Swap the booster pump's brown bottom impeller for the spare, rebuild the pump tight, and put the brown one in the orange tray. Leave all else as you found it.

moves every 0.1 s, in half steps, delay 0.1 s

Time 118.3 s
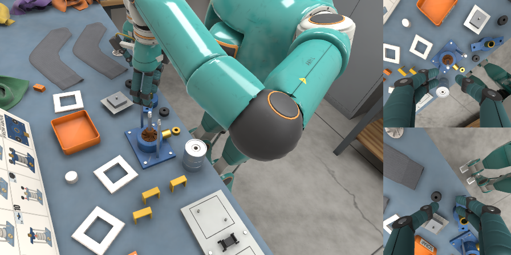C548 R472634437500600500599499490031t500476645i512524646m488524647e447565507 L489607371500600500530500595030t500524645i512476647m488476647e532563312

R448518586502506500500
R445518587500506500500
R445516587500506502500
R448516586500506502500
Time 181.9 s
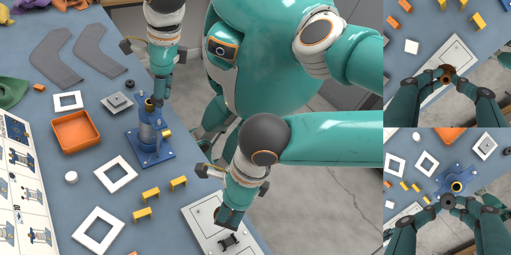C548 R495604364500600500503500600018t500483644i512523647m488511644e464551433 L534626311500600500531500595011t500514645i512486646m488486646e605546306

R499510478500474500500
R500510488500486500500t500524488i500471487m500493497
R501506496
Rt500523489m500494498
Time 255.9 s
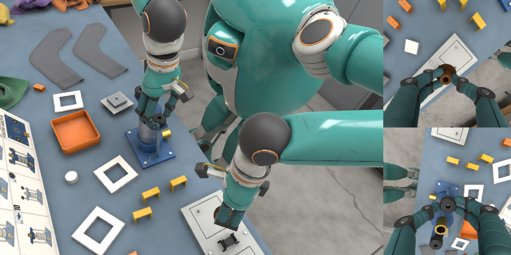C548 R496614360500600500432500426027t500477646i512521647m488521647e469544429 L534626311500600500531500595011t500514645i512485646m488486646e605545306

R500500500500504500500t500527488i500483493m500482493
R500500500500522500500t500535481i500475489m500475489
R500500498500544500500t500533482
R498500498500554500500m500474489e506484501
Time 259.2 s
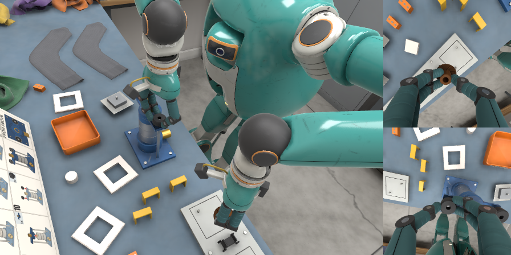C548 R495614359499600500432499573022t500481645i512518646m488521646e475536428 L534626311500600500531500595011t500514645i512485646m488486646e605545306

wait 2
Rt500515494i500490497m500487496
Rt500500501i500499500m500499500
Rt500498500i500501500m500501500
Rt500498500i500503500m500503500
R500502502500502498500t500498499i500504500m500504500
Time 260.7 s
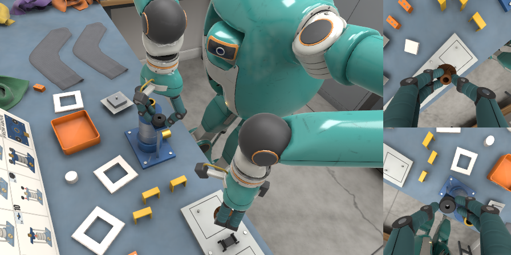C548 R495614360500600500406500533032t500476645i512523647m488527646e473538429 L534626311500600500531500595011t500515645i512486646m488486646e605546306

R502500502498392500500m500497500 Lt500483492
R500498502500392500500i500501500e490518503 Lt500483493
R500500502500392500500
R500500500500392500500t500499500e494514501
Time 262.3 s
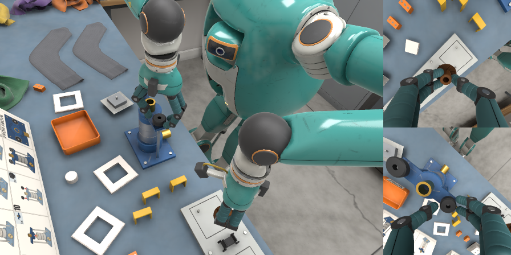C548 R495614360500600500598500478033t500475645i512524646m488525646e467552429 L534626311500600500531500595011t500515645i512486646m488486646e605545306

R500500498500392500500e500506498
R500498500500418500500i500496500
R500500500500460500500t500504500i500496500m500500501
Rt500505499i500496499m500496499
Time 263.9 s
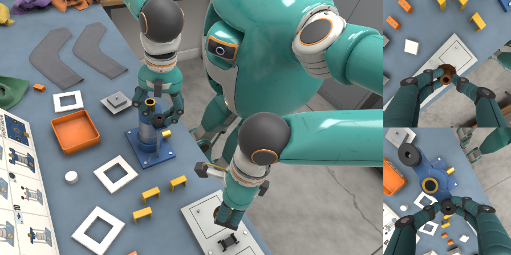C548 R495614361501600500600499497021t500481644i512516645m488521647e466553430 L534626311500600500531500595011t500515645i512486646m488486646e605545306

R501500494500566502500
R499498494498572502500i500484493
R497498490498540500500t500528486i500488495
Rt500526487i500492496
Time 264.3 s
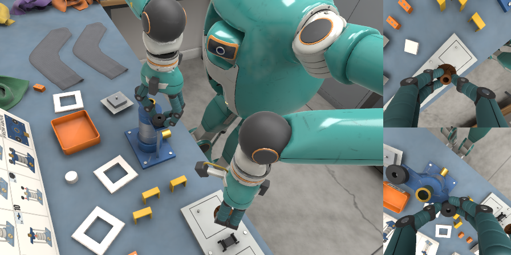C548 R496615362500600501592500461017t500482644i512510644m488522647e466553430 L534626311500600500531500595011t500515645i512486646m488486646e605545306

Rt500524488i500494497m500471488
Rt500523489i500490495m500476491
Rt500512495i500495497m500487496 L494496499
R494498487t500501500i500499500m500499500 L485486506502498500500
R494488487t500499500i500502500m500501500e505486497 L469480518
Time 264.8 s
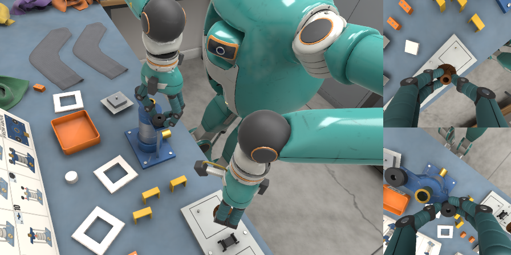C548 R496615362501600501592500460018t500481644i512510644m488523647e466553430 L533625312500600500531500595011t500515645i512486646m488486646e604546306

R496472487t500498500i500503500m500502500 L449480531500496500500
R495456491498502502500t500500499i500501499m500500499 L431484545500494500500
R494446503t500499500i500500499m500502500 L418488553500494500500
R488450527t500489501i500515501m500510500 L413494560e394558475
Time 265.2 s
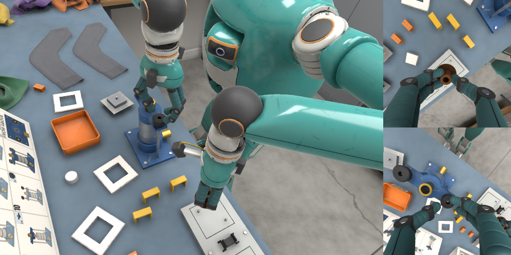C548 R495608361500600500591500459022t500480644i512513644m488524647e467549430 L521621320500600500527500596011t500515645i512486646m488486646e595553301

R481454552t500488501i500518502m500509500 L412494562498496500500
R473462575t500489501i500516502 L410496562498494500500
R469472591i500509501e450482580 L411500560
R466478598i500505500e453482588 L411500560500496500500
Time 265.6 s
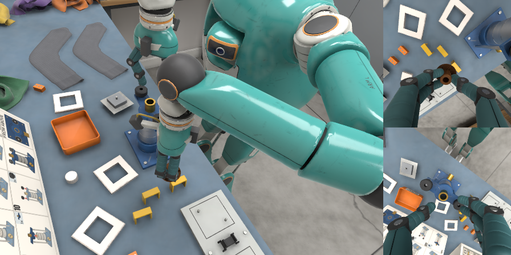C548 R490599373500600500591500459046t500468645i512529646m488533647e461544439 L502620333500600500524500597011t500515645i512486646m488486646e571565298

R466482600e456488595 L413502560500494500500
R463488602t500499500e462496598 L415502561500494502500
R463492604e467500602 L415504561500496502500
R463492602e477496604 L411502558500496502500
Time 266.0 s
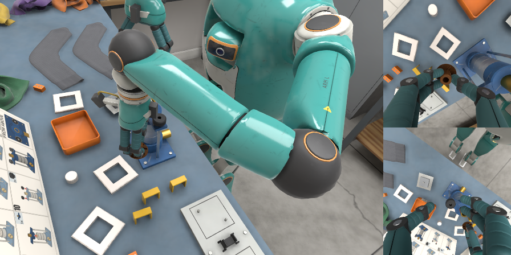C548 R483595396500600499591500459050t500467645i512533646m488533647e451541461 L483620347500600500520500598011t500515645i512486646m488486646e546571304

R464496600e483502607 L413506560500496500500
R466496600e491504608 L413504560500496502500
R465498602e500504613 L413504560500496502500
R465500602e510504617 L413510558500494502500
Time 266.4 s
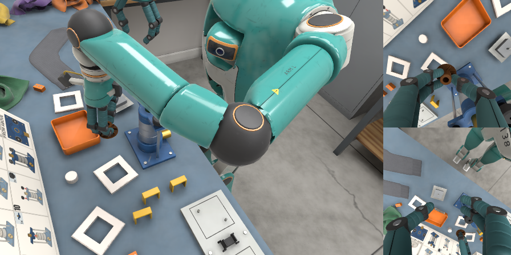C548 R475594418500600499591500459050t500466645i512533646m488533647e448541485 L463621360501600500517500599011t500515645i512486646m488486646e526573317

R463498602 L413512558
R464500600 L420520555500496502500
R464502600 L429526549500494502500
R466500596 L445528535
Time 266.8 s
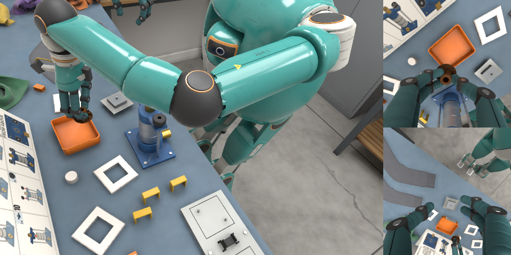C548 R467594441500600499591500459050t500466645i512533646m488533647e452543511 L445625373501600500513499599011t500515645i512486646m488486646e511574334

R470500587 L467532522500496502500
R476500569 L484526512
R483500552 L494514503
R487500533 L498506498
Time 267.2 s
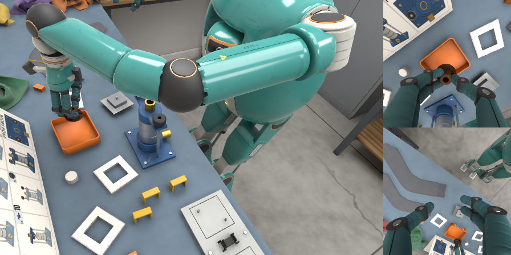C548 R461594458500600500591500459050t500466645i512533646m488533647e463544531 L439631378500600500510500599011t500515645i512486646m488486646e505576344

R494500515
R497500506
hold
hold
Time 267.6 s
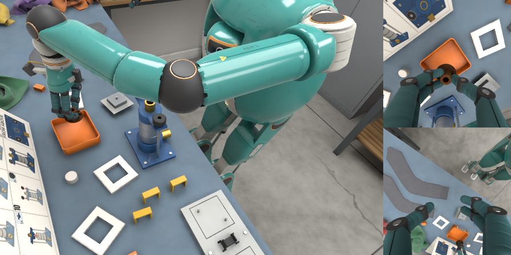C548 R460594462500600500591500459050t500466645i512533646m488533647e467544536 L439631377500600500510500599011t500515645i512486646m488486646e505576344

hold
L500512500
L500524500
L502540500
L502548498
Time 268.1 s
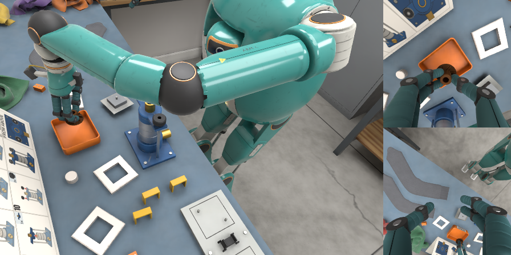C548 R460594462500600500591500459050t500466645i512533646m488533647e467544536 L439635377500600500510500599011t500515645i512486646m488486646e506577344

L500552498
L500550500
L500542502
L500530500t500489496i500509497m500508497
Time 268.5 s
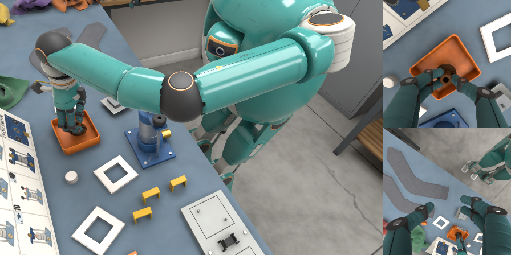C548 R460594462500600500591500459050t500466645i512533646m488533647e467544536 L439646377500600500510500599011t500515645i512486646m488486646e506583345

L500518500t500496499i500503499m500503499
L500508500t500501500i500499500m500499500
L500502500t500502500i500498500m500498500
Lt500503500i500497500m500497500
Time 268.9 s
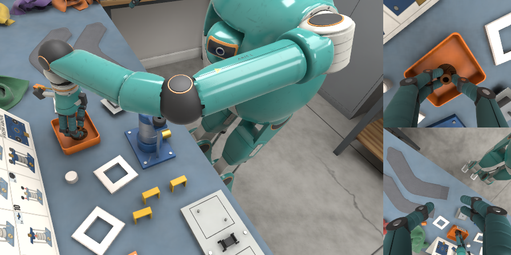C548 R460594462500600500591500459050t500466645i512533646m488533647e467544536 L439649377500600500510500599014t500516645i512484646m488485646e506585345

Lt500504500i500496500m500496500
Lt500509500i500491500m500491500
Lt500511500i500493500
Lt500507500
Lt500502500
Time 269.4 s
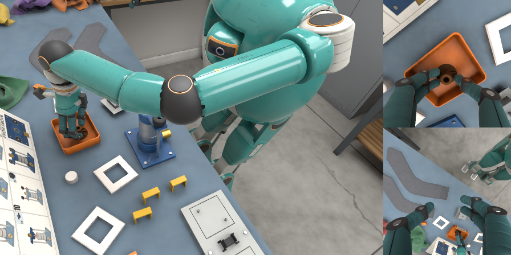C548 R460594462500600500591500459050t500466645i512533646m488533647e467544536 L439650377500600500510500599030t500524645i512477646m488478646e506585345

L500488500
L500474500t500502500i500497500m500497500
L500452500t500507500i500492500m500492500
L502436500
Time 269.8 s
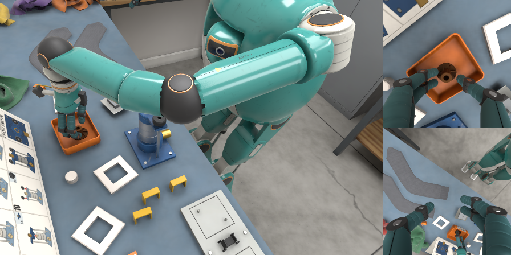C548 R460594462500600500591500459050t500466645i512533646m488533647e467544536 L439647377500600500510500599035t500527645i512475646m488475646e506584345

L511422506
L524414515i500497500
L534418519t500501500
L539432522
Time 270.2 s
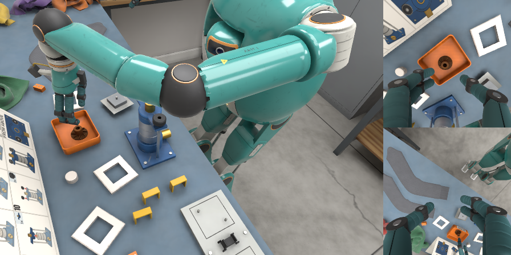C548 R460594462500600500591500459050t500466645i512533646m488533647e467544536 L441630379499600500510500599048t500533645i512468646m488468646e507576342

L534450519
L524464514
L515478508500500498500
L508490503
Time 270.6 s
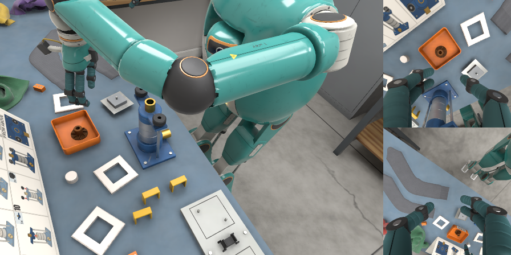C548 R460594462500600500591500459050t500466645i512533646m488533647e467544536 L449618382499600500510500599049t500534645i512467646m488467646e508570338

L504498503
hold
hold
L498500500
hold
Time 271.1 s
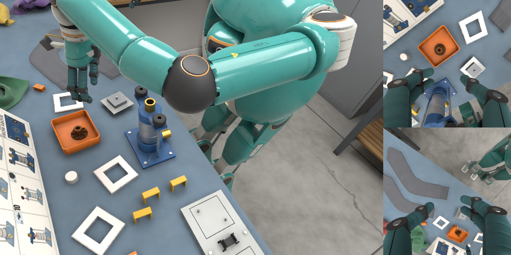C548 R460594462500600500591500459050t500466645i512533646m488533647e467544536 L450617383500600500510500599049t500534645i512467646m488467646e508570338

L500500500
hold
hold
hold
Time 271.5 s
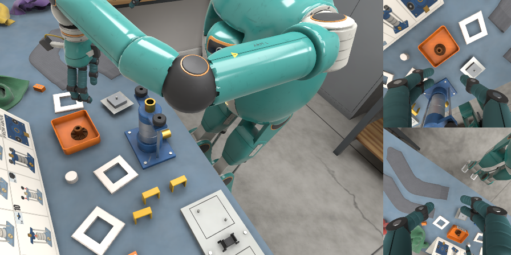C548 R460594462500600500591500459050t500466645i512533646m488533647e467544536 L450617383500600500511500599049t500534645i512467646m488467646e508570338

hold
hold
hold
hold
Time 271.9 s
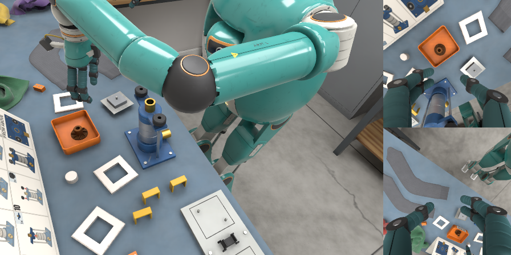C548 R460594462500600500591500459050t500466645i512533646m488533647e467544536 L450617383500600500510500599049t500534645i512467646m488467646e508570338

done
